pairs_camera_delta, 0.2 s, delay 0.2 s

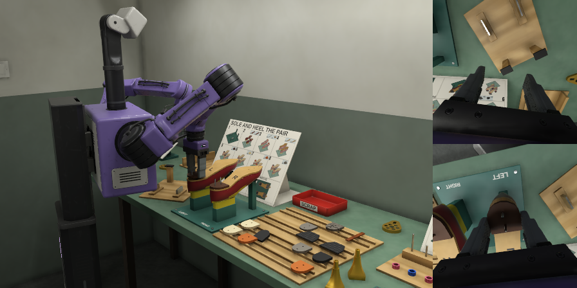R -73 102 1603, 2 97 23, -62 -17 77, 54. L -137 -13 1834, 2 97 24, -52 -19 84, 68. Base. Camera 621, -3 -97 -23

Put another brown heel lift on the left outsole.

R: position x=+0 y=+6 z=+1 rotation rx=+0.1 ry=+0.0 rz=+0.0 grip=+10 | L: position x=+0 y=+0 z=+0 | base forward=+0 left=+0 turn_left=+0.0
